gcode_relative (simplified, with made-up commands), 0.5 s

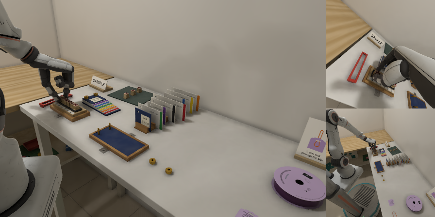R 590 -38 56, -1 -10 -100, 63 -78 7, 2, tips 29 46 178, 30 80 179, 8 57 91, -14 53 84, -30 53 77. Base. Camera -332 -272 444, 88 -17 -44, -17 -98 4

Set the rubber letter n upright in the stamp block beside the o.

G91 G1 X-3.2 Y0.3 Z-2.0 A0.3 B-2.8 C0.1 S0.0
M100 (thumb) 2.9 4.0 0.2
